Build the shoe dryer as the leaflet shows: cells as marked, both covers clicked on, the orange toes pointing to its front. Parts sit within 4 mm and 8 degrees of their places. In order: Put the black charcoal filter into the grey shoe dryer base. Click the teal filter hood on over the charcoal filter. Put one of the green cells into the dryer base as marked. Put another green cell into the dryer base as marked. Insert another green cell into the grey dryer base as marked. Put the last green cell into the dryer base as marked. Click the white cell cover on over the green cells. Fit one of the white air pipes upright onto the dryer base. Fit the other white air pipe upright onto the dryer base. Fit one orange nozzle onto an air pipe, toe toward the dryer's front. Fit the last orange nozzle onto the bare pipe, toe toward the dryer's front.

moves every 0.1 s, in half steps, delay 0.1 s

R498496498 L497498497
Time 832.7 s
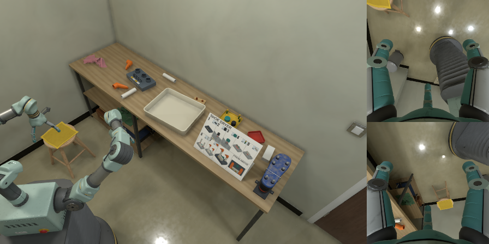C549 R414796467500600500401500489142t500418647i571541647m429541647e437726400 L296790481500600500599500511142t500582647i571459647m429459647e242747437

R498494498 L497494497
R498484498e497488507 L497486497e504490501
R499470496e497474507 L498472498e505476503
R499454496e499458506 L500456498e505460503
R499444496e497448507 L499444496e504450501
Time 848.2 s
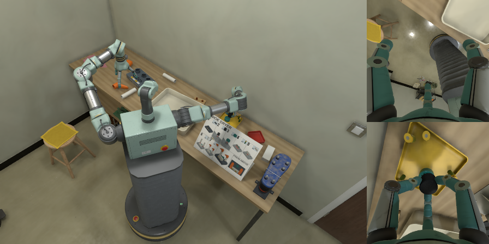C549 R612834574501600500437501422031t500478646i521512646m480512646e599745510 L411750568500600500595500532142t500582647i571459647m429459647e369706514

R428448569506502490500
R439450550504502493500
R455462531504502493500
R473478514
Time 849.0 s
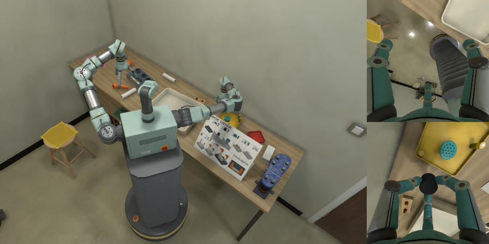C549 R597824590509600504436508423031t500478646i521512646m480512646e595753517 L411750568500600500595500532142t500582647i571459647m429459647e369706513

B503501504
B511504516
B523509533
B533513549
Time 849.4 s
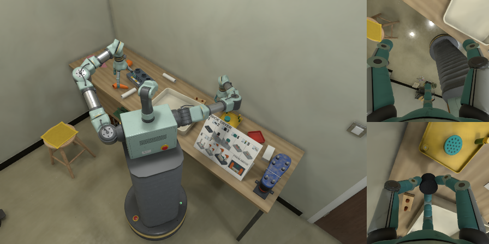C549 R588824598508600505440509420031t500478646i521512646m480512646e589753527 L405749567499600500593501536142t500582647i571459647m429459647e363706513

B541517560
B545518565
B544518565
B539517559
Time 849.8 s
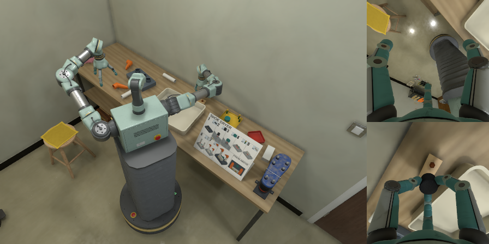C549 R543825635508600505456508411031t500478646i521512646m480512646e559753563 L367751571500600499585500553142t500582647i571459647m429459647e339707507

B532514547
B522508532
B510503516
B507498508
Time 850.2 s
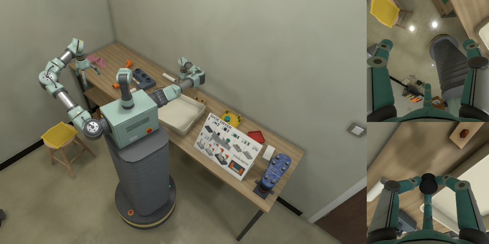C549 R517824649508600506465509407031t500478646i521512646m480512646e541752580 L349750567500600500579500562142t500582647i571459647m429459647e327706501

B514493511
B526487522
B536484530
B544481535
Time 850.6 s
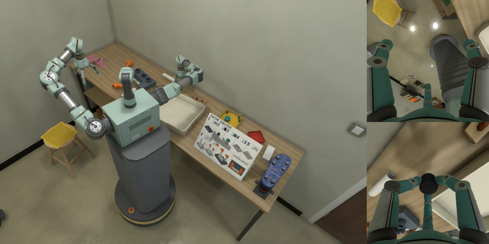C549 R507824662506600507471509405031t500478646i521512646m480512646e531753597 L344749571499600500575500566142t500582647i571459647m429459647e324706506

L487504506 B546481537
B544481536
B537484531
B528488524
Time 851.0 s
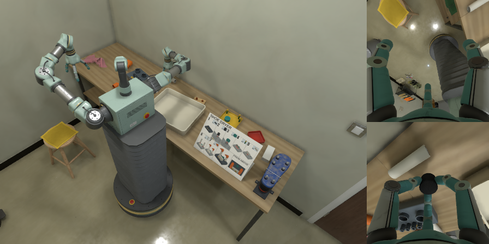C549 R479825690506600507481508402031t500478646i521512646m480512646e513752624 L326750583500600499568500573142t500582647i571459647m429459647e315706513

B516493514
hold
Ri473485484m525487486
hold
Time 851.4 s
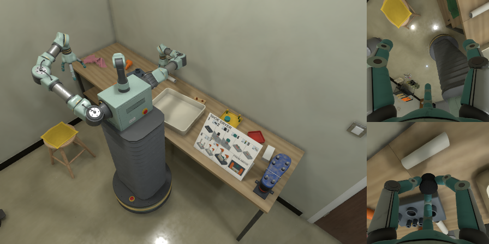C549 R474824694506600508483509402031t500478646i521512646m480512646e509752630 L324749582500600500566500575142t500582647i571459647m429459647e313706513

hold
hold
R495502503
hold
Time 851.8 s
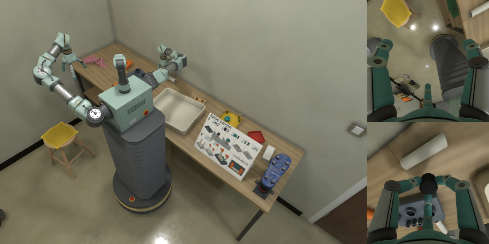C549 R474825694506600507483508402031t500478646i521512646m480512646e508753631 L324750583500600500566500575142t500582647i571459647m429459647e314706514

hold
hold
hold
hold
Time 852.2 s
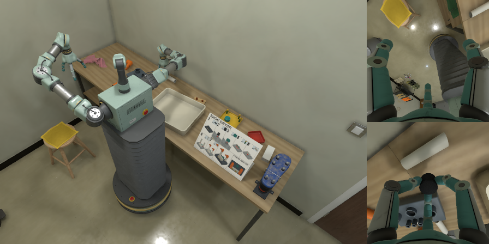C549 R474824694506600508483509402031t500478646i521512646m480512646e508753630 L324750582500600500566500575142t500582647i571459647m429459647e314706514

hold
R475498500
R449498499500498500500
R416498499498496501500
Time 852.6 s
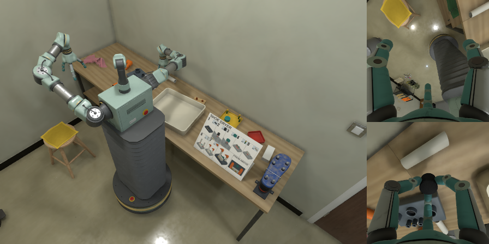C549 R472825694506600508483508402031t500478646i521512646m480512646e508753631 L324750583500600500566500575142t500582647i571459647m429459647e314706514

R399498500496496501500
R388498502495494503500
R385500503495494503500
R385502503495494503500
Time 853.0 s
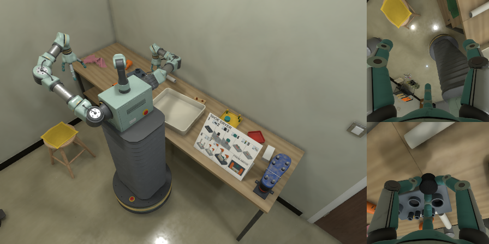C549 R454825695504600505486506401031t500478646i521512646m480512646e498760636 L324750583500600500566500575142t500582647i571459647m429459647e314706514

R388502502495494503500
R390504502495494503500
R398504502497494503500
R417508501497494503500
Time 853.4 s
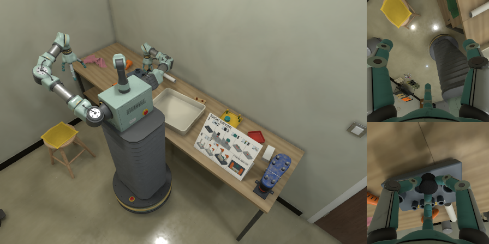C549 R432826696502600501490502401031t500478646i521512646m480512646e479766642 L324750583500600500566500575142t500582647i571459647m429459647e314706514

R440508499
R468506498
hold
hold
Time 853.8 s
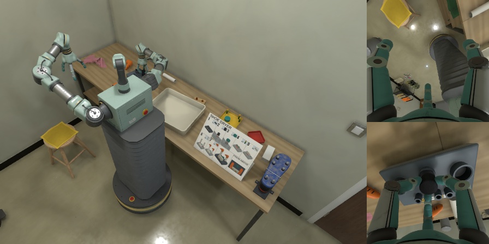C549 R425828696501600501492501400031t500478646i521512646m480512646e472768643 L323750583500600500566500575142t500582647i571459647m429459647e314706514

hold
hold
R500496500
R499498502
R499502502
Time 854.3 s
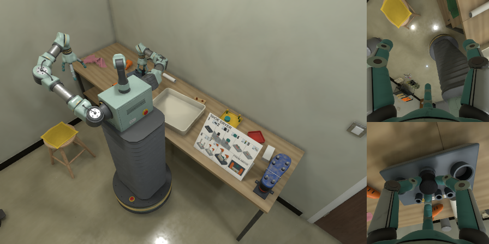C549 R425828696501600501491501400031t500478646i521512646m480512646e471768643 L324750583500600500566500575142t500582647i571459647m429459647e314706514

R501510498
R501516496
R501520496
R501520496
